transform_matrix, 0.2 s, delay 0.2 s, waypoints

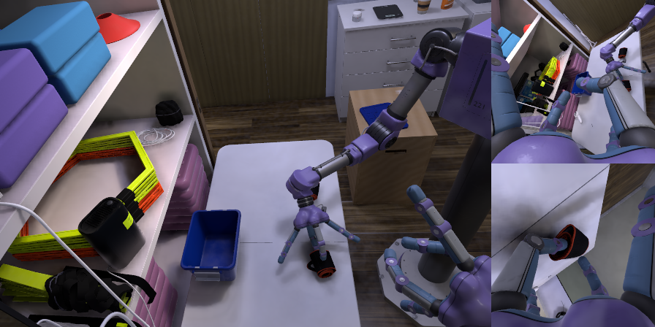R 651 -155 46, 27 73 -63, 22 59 78, 37, tips 0 -29 178, 144 0 160, 0 28 179, -146 0 157. L 726 144 554, 0 -97 -23, -100 2 -8, 24, tips 0 22 179, 146 0 157, 0 -22 179, -146 0 158. Camera 1078 303 1140, -30 -66 -69, -83 54 -15
right matrix: -0.938 0.222 0.267 0.651 0.347 0.588 0.730 -0.155 0.005 0.777 -0.629 0.046; gripper: 0.037; thumb: 0.000 -0.029 0.178; index: 0.144 0.000 0.160; middle: 0.000 0.028 0.179; ring: -0.146 0.000 0.157
left matrix: -0.084 -0.996 0.004 0.726 -0.230 0.016 -0.973 0.144 0.970 -0.083 -0.230 0.554; gripper: 0.024; thumb: 0.000 0.022 0.179; index: 0.146 0.000 0.157; middle: 0.000 -0.022 0.179; ring: -0.146 0.000 0.158

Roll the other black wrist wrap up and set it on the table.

right matrix: -0.938 0.222 0.266 0.653 0.346 0.591 0.728 -0.151 0.005 0.775 -0.632 0.049; gripper: 0.038; thumb: 0.000 -0.030 0.180; index: 0.147 0.000 0.157; middle: 0.000 0.029 0.179; ring: -0.146 0.000 0.158
left matrix: -0.095 -0.995 0.007 0.726 -0.224 0.014 -0.975 0.144 0.970 -0.094 -0.224 0.554; thumb: 0.000 0.023 0.178; index: 0.146 0.000 0.158; middle: 0.000 -0.022 0.178; ring: -0.145 0.000 0.158
